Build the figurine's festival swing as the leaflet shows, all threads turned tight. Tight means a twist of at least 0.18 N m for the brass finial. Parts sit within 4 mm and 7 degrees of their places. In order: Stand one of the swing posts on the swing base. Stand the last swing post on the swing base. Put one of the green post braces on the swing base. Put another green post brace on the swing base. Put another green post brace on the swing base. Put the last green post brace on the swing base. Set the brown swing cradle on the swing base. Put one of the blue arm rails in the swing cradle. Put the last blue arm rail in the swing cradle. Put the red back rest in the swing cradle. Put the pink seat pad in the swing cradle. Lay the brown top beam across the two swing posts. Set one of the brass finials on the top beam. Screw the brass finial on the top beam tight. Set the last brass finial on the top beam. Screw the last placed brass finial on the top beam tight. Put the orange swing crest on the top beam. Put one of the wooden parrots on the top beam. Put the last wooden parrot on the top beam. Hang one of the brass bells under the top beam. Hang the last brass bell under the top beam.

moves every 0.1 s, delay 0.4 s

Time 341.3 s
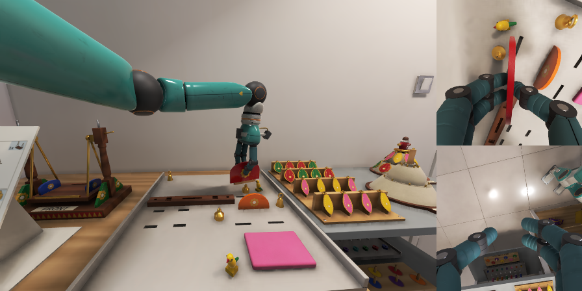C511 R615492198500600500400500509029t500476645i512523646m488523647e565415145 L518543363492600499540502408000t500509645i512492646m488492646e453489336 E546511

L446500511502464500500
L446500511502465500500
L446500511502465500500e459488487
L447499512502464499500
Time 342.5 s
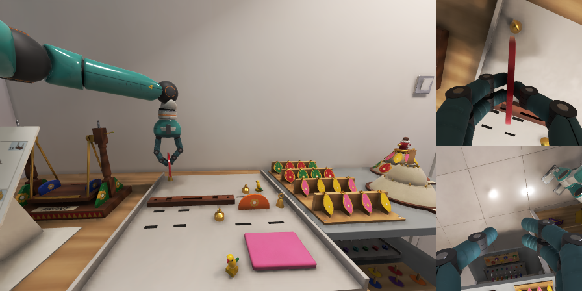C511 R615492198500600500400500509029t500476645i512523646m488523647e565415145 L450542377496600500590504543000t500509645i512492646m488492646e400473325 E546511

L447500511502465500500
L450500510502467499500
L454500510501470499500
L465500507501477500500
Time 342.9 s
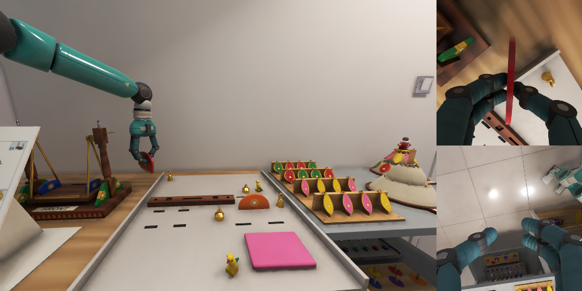C511 R615492198500600500400500509029t500476645i512523646m488523647e565415145 L427542382498600500556501583000t500509645i512492646m488492646e394463319 E546511

L478500504501485500500
L489499502500493500500
L496500501500498500500
hold
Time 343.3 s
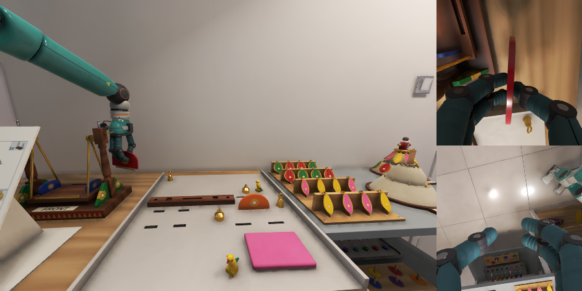C511 R615492198500600500400500509029t500476645i512523646m488523647e565415145 L406542387499600501510499600000t500509645i512492646m488492646e392459317 E546511

hold
L494499494499500500500
L487498488498499500500
L479497480498499500500
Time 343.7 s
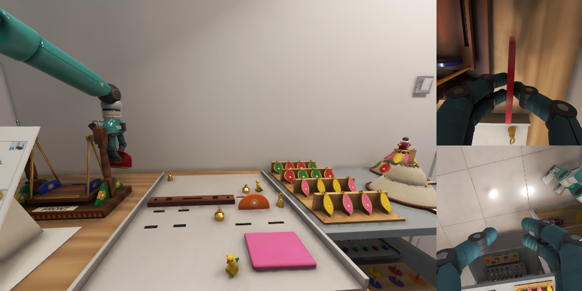C511 R615492198500600500400500509029t500476645i512523646m488523647e565415145 L399542388499600502495498600000t500509645i512492646m488492646e392459317 E546511

L474498474498499500500
L472499471
L473500471
L476501474
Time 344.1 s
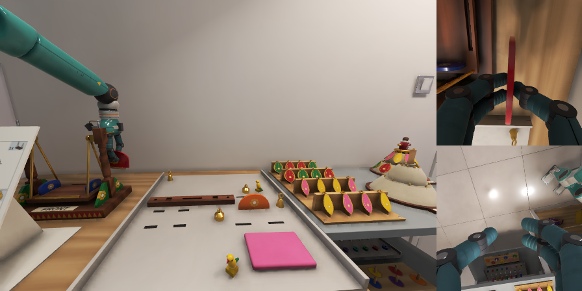C511 R615492198500600500400500509029t500476645i512523646m488523647e565415144 L397541386499600500495500600000t500509645i512492646m488492646e392456316 E546511

L482502479
L491506485
L497508490
L500507495
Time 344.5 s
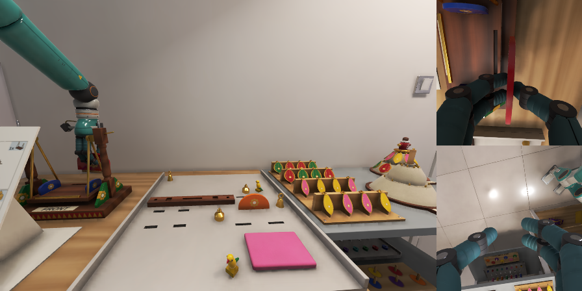C511 R615492198500600500400500509029t500476645i512523646m488523647e565415145 L386541374499600499494501600000t500509645i512492646m488492646e394444311 E546511

hold
hold
hold
L500501500
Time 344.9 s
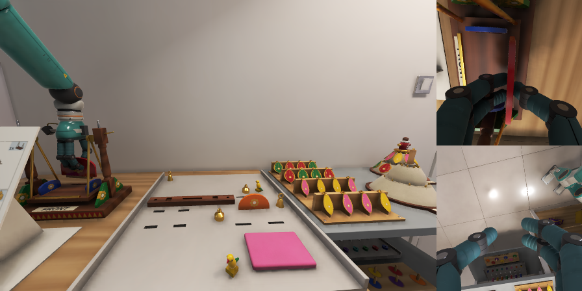C511 R615492198500600500400500509029t500476645i512523646m488523647e565415145 L381543367499600499494501600000t500509645i512492646m488492646e395440309 E546511

L501503501
L501504503
L501504503500500499500
L501505503
L501505502
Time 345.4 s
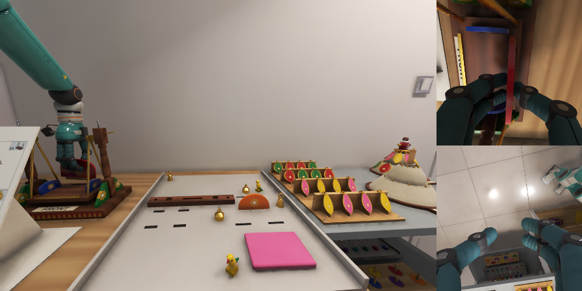C511 R615492198500600500400500509029t500476645i512523646m488523647e565415145 L381544367499600499494501600000t500509645i512492646m488492646e394441309 E546511

L501505501
L500505500
L501504500
L503503500
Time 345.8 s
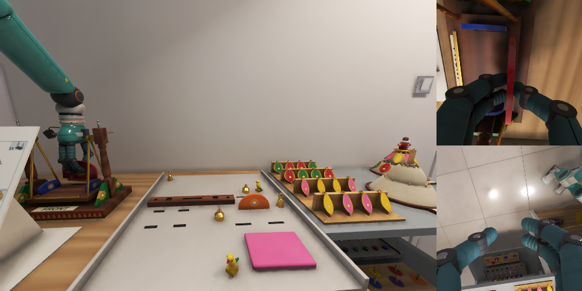C511 R615492198500600500400500509029t500476645i512523646m488523647e565415145 L381546368500600498494502600000t500509645i512492646m488492646e394443310 E546511

L504502500
L503502500500500498500
L500502500501500496500
L498503500501500494500
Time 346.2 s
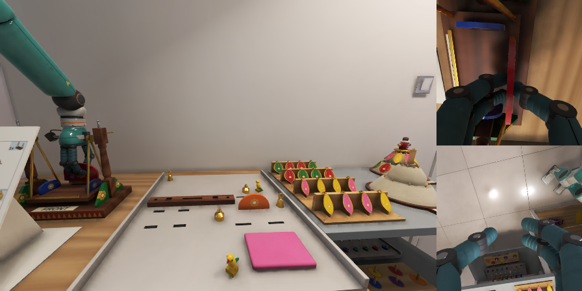C511 R615492198500600500400500509029t500476645i512523646m488523647e565415145 L381548368500600499494501600000t500509645i512492646m488492646e393444311 E546511

L496504500500500494500
L497504500500500495500
L498503500t500479489i500518491m500518491
hold
